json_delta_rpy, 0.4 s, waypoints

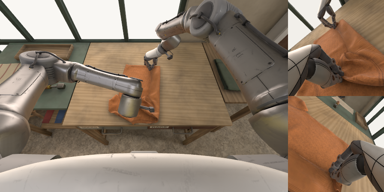R 717 -42 826, 0 0 -100, 8 100 0, 0, tips 18 46 133, 26 53 135, 6 52 134, -12 54 131. L 435 37 831, 0 0 -100, -100 0 0, 0, tips 17 -44 135, 28 -53 135, 8 -55 136, -12 -54 131. Base. Head 0 59. Camera 125 0 1447, 51 0 -86, 0 -100 0

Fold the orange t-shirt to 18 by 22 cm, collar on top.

{"right": {"position": {"x": -0.6, "y": 7.0, "z": 2.1}, "grip": 0.21, "thumb": {"thumb_x": -2.1, "thumb_y": -15.1, "thumb_z": 1.4}, "index": {"index_x": -1.1, "index_y": 16.3, "index_z": 0.0}, "middle": {"middle_x": 0.0, "middle_y": 17.4, "middle_z": 0.9}, "ring": {"ring_x": 0.0, "ring_y": 15.6, "ring_z": 0.0}}, "left": {"position": {"x": 0.0, "y": 0.7, "z": 1.9}, "grip": 0.23, "thumb": {"thumb_x": -1.9, "thumb_y": 14.0, "thumb_z": -1.2}, "index": {"index_x": -3.0, "index_y": -18.3, "index_z": -0.5}, "middle": {"middle_x": -1.5, "middle_y": -15.5, "middle_z": -0.4}, "ring": {"ring_x": 0.0, "ring_y": -15.0, "ring_z": 0.0}}}
